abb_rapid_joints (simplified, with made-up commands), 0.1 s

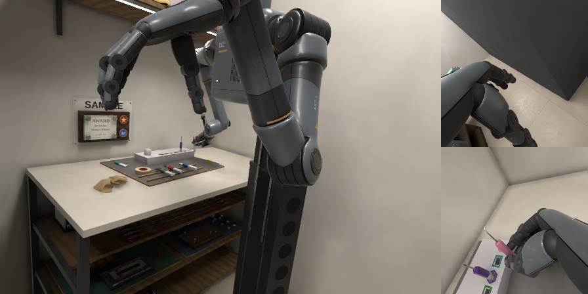R joints -42 96 -72 106 -16 -67 -77, -46 -653 119, 51 -67 -54, -86 -47 -22, 7, tips 17 34 123, 24 58 125, 6 58 125, -13 42 57. L joints 6 19 22 144 29 -115 5, 421 358 385, 1 0 -100, -100 0 -1, 96, tips 17 13 122, 29 -106 123, 6 -107 125, -18 -107 121. Torso joints 807. Base. Camera 502 704 402, -46 -87 -20, -89 44 11
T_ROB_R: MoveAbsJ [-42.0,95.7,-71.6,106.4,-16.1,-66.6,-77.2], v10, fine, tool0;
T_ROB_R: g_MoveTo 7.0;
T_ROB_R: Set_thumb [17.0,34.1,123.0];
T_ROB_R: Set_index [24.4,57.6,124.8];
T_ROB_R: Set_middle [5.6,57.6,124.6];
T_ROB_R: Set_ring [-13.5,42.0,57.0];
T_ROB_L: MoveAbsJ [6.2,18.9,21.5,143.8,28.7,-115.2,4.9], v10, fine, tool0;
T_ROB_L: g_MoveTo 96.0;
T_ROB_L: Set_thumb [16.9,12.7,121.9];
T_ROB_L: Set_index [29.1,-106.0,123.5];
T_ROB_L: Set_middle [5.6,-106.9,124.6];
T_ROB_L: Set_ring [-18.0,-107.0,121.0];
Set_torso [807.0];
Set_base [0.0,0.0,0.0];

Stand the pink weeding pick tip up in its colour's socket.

T_ROB_R: MoveAbsJ [-38.6,86.5,-71.4,98.7,-8.7,-80.8,-80.5], v400, fine, tool0;
T_ROB_R: g_MoveTo 0.0;
T_ROB_R: Set_thumb [18.6,46.3,119.0];
T_ROB_R: Set_index [23.4,50.4,122.1];
T_ROB_R: Set_middle [5.6,52.7,121.9];
T_ROB_R: Set_ring [-13.2,41.3,57.4];
T_ROB_L: MoveAbsJ [6.2,19.0,21.5,143.7,28.7,-115.2,5.0], v10, fine, tool0;
T_ROB_L: Set_thumb [16.8,12.6,122.0];
T_ROB_L: Set_index [29.1,-105.9,123.5];
